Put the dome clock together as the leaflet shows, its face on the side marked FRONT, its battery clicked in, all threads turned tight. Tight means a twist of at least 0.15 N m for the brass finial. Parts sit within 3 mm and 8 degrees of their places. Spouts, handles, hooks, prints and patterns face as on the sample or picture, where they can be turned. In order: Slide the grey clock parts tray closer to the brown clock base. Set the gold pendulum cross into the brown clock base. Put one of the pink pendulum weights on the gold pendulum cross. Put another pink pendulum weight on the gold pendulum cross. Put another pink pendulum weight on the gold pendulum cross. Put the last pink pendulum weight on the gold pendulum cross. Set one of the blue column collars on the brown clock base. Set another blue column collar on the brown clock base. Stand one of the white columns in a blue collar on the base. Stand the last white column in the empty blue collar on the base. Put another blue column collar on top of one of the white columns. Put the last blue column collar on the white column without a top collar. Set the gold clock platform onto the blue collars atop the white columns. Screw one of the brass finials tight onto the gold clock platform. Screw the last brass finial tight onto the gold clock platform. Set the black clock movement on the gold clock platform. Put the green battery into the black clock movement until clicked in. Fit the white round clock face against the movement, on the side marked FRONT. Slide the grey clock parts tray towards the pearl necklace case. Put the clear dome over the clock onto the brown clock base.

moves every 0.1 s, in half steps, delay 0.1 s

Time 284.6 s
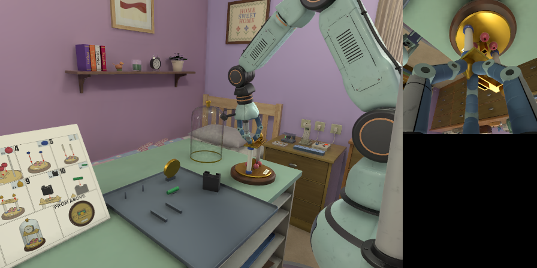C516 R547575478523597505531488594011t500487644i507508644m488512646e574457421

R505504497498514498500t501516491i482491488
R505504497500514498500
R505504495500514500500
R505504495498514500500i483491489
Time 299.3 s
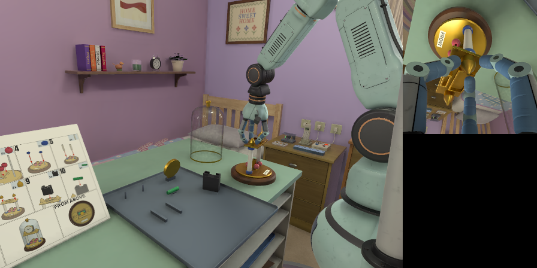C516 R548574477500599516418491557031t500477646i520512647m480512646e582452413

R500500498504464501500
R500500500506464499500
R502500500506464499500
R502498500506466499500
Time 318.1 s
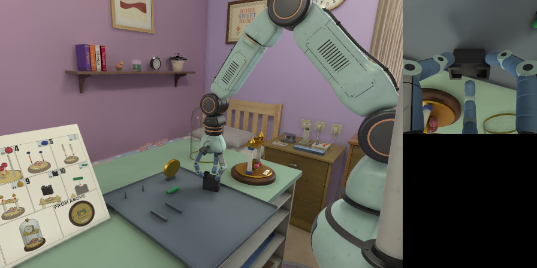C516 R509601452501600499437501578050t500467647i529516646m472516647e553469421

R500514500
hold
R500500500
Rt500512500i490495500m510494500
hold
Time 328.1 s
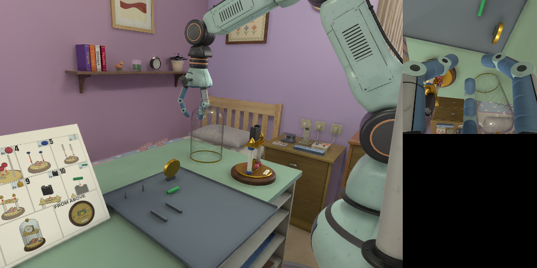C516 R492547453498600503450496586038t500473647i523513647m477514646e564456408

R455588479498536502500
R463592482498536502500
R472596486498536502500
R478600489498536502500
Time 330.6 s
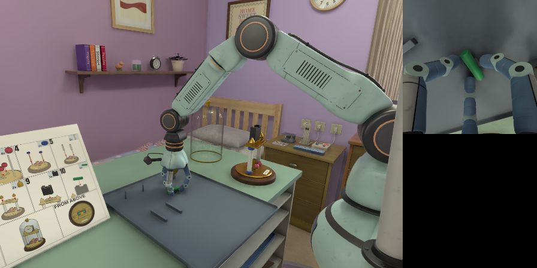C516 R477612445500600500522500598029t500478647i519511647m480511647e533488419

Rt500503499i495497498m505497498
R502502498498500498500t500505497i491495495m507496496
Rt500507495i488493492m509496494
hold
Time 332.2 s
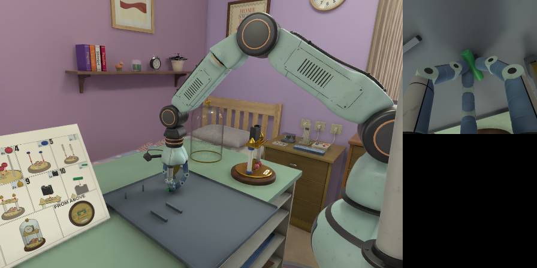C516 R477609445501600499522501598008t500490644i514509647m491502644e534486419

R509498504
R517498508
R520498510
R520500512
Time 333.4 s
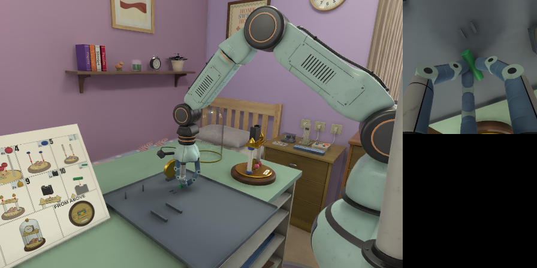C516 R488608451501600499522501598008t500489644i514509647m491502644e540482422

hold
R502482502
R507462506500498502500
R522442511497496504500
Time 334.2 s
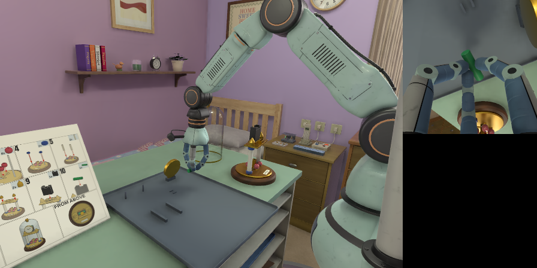C516 R496593455498600497518504598008t500489644i514509647m491502644e551471421

R577438542494492501500t500504499i488492494m506501498
R579440545496492501500t500504498i488492493m506500497
R579440545495492503500
R579438545493494503500
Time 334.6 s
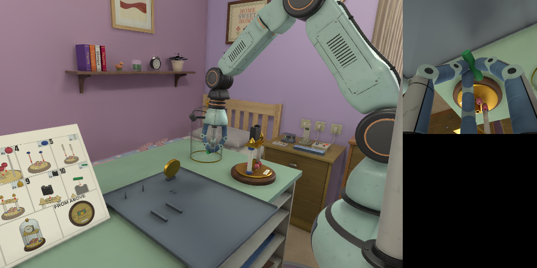C516 R513578464495600492512508599008t500490645i514509647m491502644e565462421

R579440545493494503500m507501497
R579438545495492503500
R579440545495492503500
R581440545495492503500
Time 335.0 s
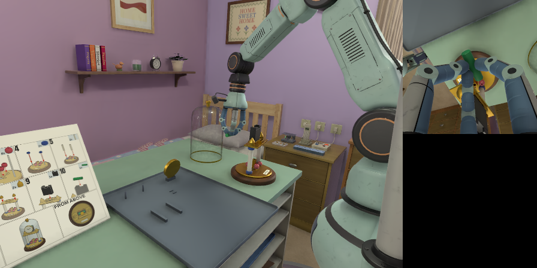C516 R532563475492599487505513599008t500490644i513509647m490501644e579455420

R579442545495492503500
R575448544496494501500
R568460538496494501500
R553480529498494502500
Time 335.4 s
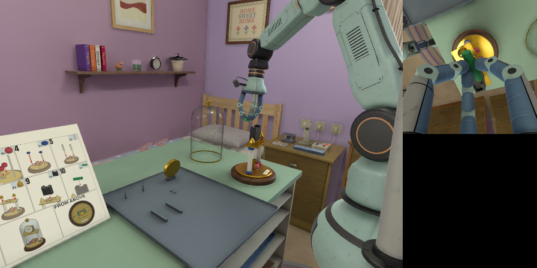C516 R547552484490598484500517599008t500490644i513509647m490501644e585454420

R535500519
R516506510t500503499i491493495m505502498
R504502503500500500500t500501500i492494496m504503499
hold
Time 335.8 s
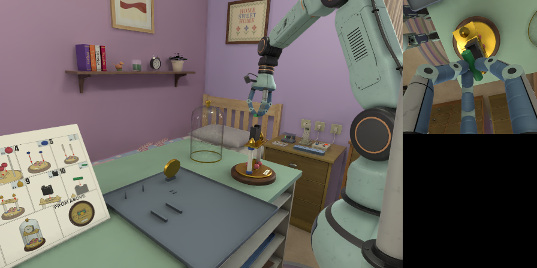C516 R556550488489598482497518598008t500490644i513509647m490501644e587454422

hold
R498514502498498500500t500502499i492494496
R495526503496496501500
R495534505495496503500
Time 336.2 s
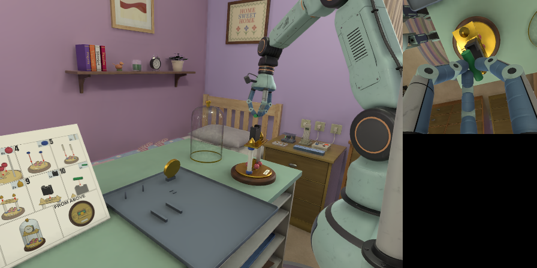C516 R555551488489598481497518598008t500489645i514508647m490501644e587455423

R497536504495496503500
R500532500
R500524500
R502512502
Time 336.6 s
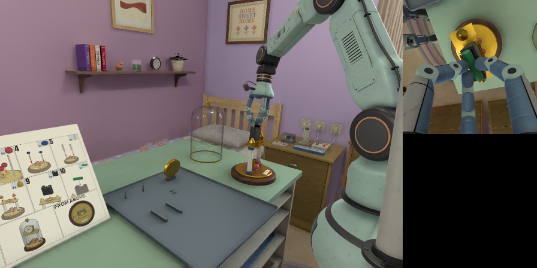C516 R555558489488597478494522597008t500489645i514509647m490502644e586458428

R503504505
R503500505
hold
hold
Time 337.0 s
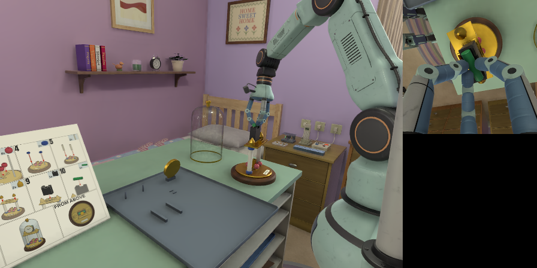C516 R555560490488597478494521597008t500489645i514509647m490502644e586458429

hold
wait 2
Rt500501499i495497497m502501499
Rt500501500i499499500m501500500
Rt500498500i502501500m498501500
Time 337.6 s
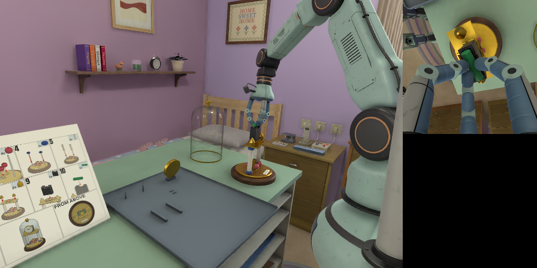C516 R555560490488597478494521598008t500489645i514509647m490502644e586458429

Rt500496500i503502500m497502500
Rt500490501i507504500m492506501
Rt500490501m492507502
Rt500492501i504501499m493507502
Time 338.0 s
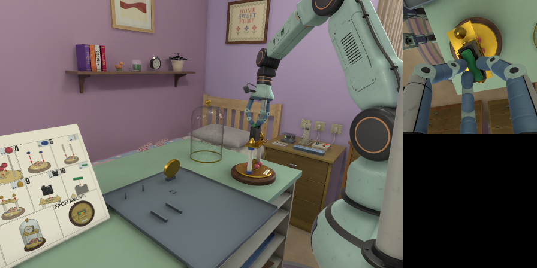C516 R555560490488597478494521598020t500483645i518511647m486505644e586458429

Rt500496501m496505502
Ri500499500m497504502
Rm496505502
hold
Rm495505502
Rm495505503
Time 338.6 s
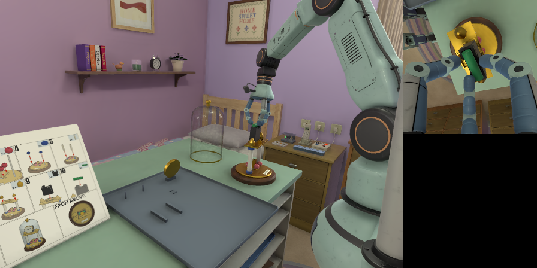C516 R555559489488597478494521598029t500477647i521512647m482510645e586458429

R500498500m495505503
R500490500m495506503
R498484500505500497500t500505500i495497500m502499501
R496486499514500493500m506496499
R494490499518500490500t500505500i495497500m507495499
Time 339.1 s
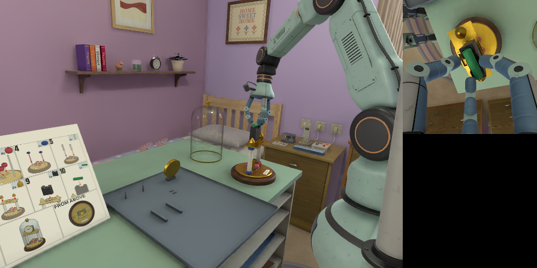C516 R555557490489597479494520598031t500478647i520511647m478514648e586457427

R493494496521500488500t500505500i494497499m506496499
R494496499523500488500t500505500i495497499m505496499
R496500499518500491500t500505500i495497500m505497500
R496500499511500494500t500505500i496498500m504497500
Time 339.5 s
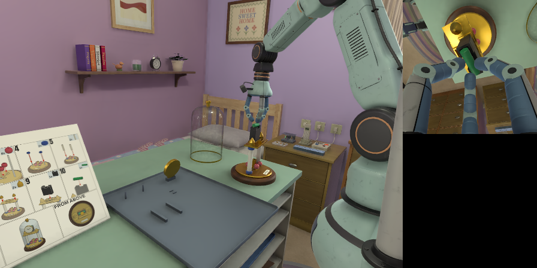C516 R554556490497600495495505600015t500485647i513507647m486508647e585454420

Rt500505500i496498500m504497500
Rt500505500i495497500m505497500
Rt500505500m505497500
Rt500505500i495497500m505497500
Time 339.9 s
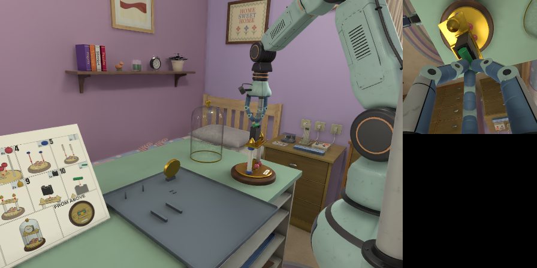C516 R554556490500600500495500600004t500491647i509505647m491505647e585453418

Rt500503499i496498498m504498498
Rt500505497i493496496m506496496
R500502500t500506497i493496496m507496496
R500508500
R500514500t500505498
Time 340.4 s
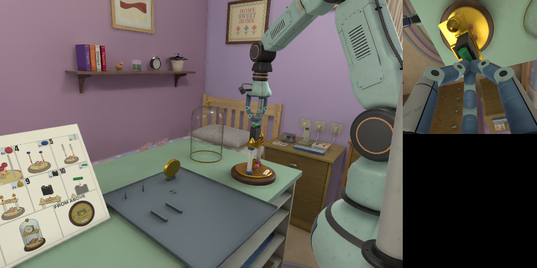C516 R554556490500600500495500600000t500493647i506504647m493504647e585453418

R500516500
R500518500t500507497i491494495m509494495
R500522500t500510495i487492492m513492492
R500524500
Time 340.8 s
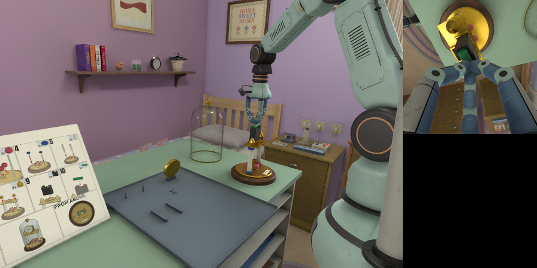C516 R554558490500600500495500600000t500494647i506504647m494504647e585453419

hold
hold
R500500502
R498482500498502500500
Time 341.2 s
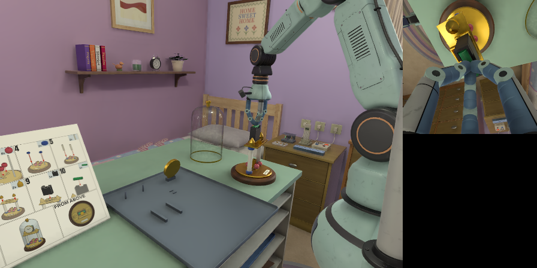C516 R554559490500600500495500600000t500494647i506504647m494504647e584454419

R492452498500510500500t500502497i494496495m505496495
R485432495502520502500t500489500i508504499m493504499
R466440489503526505500t500482500i516509500m484509500
R444460482501528504500t500482501i517510501m484510501
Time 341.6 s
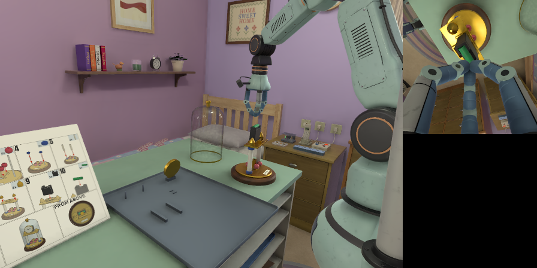C516 R550547489498600501508499600011t500485646i511506646m489506646e586451415

R423486478501530504500t500488500i512507501
R409508475501534504500
R405524474501534504500
R406530472503534507500
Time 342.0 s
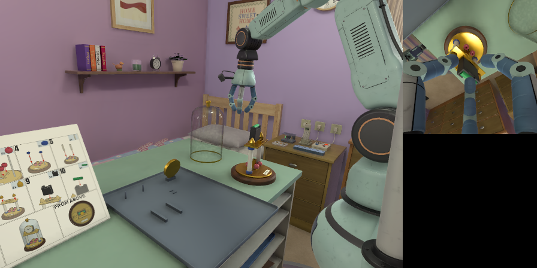C516 R534546484497600503529498596037t500473646i523513647m477513647e582452414

R408534473502536509500
R410532473500536508500
R409534475501534506500
R407534475501534506500
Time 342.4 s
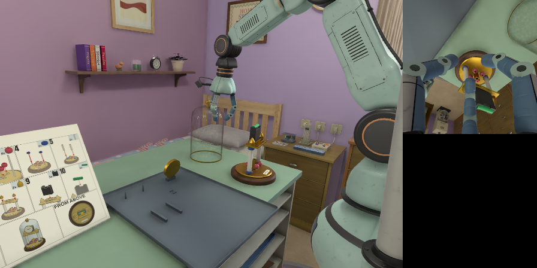C516 R511555478494600506556499583038t500473646i523513647m477514647e570457417

R407532475500534508500
R410532473500534510500
R412538474500536510500
R413546476500536508500
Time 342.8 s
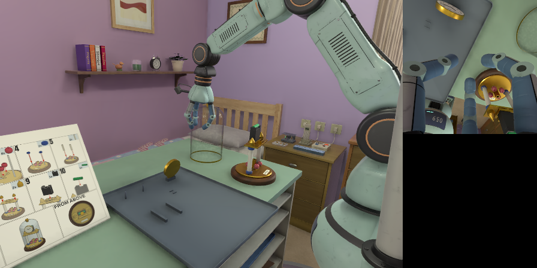C516 R493561473491599508574502568038t500473646i523513647m477514647e562461418

R421560478500534508500
R433570480500534510500
R454574486498532510500
R473576492498528508500
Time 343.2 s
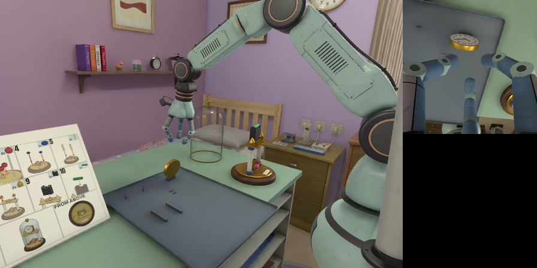C516 R477575468488599511589506546038t500473646i523513647m477514647e550470419

R486562497499522506500
R496540499499514504500
R500520500
hold
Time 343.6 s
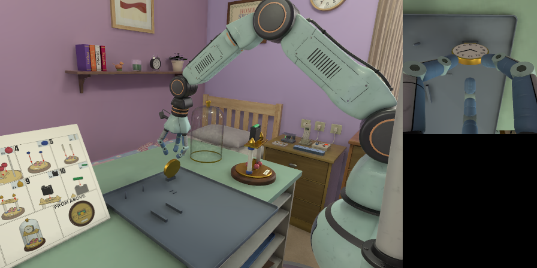C516 R474587468486598512594509533038t500473646i523513647m477514647e545476421

R500500500
hold
R500504500
R499518504502502500500
R496532507
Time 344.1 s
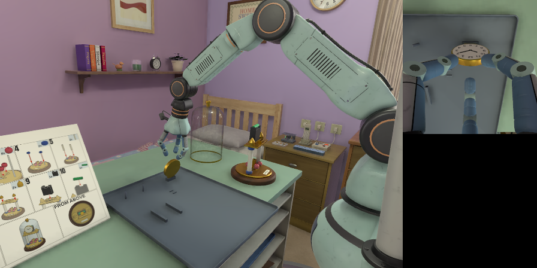C516 R474588468486598512594510533038t500473646i523513647m477514647e545476422

R494538507500502500500
R494536507
R497522504
hold
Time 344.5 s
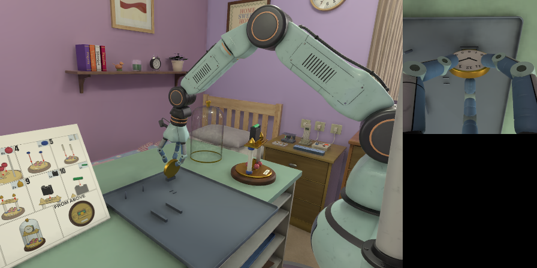C516 R473595469486598512594509531038t500473646i523513647m477514647e542481424

hold
Rt500506500i494497500m506496500
Rt500512500i489494500m511493500
Rt500512500i489494500m511493500
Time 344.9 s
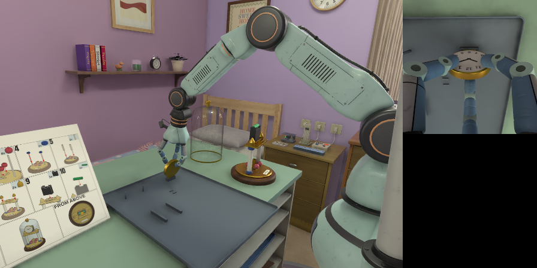C516 R473595469486598513594509532032t500476646i521512647m479512647e541481424

Rt500502499i496498498m504498498
Rt500504498i492495496m508496496
Rt500508496i489494494m512493493
Rt500509496i488494494m513493493
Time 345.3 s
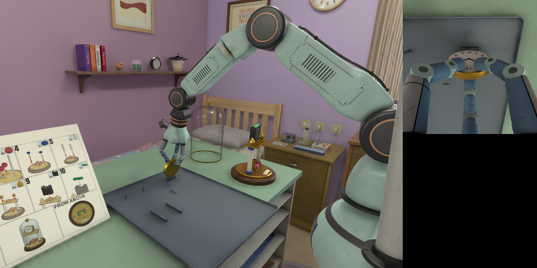C516 R473595469486598513594509532016t500484646i513507646m486508646e541481424

Rm513493493
Rm513492493
Rt500505498i493501497m512492493
Ri493501498
R500498500i493502498m512491493
R500490500
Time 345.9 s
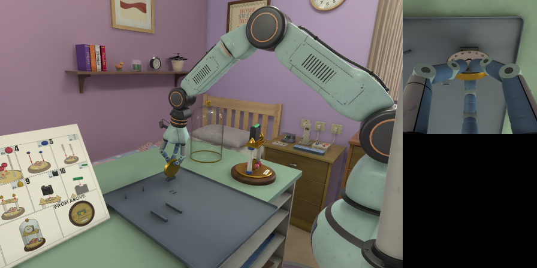C516 R473595469486598513594509531010t500487645i509503644m486509646e541481424

R500482498
R502478498
R502480498
R502488498i492503498
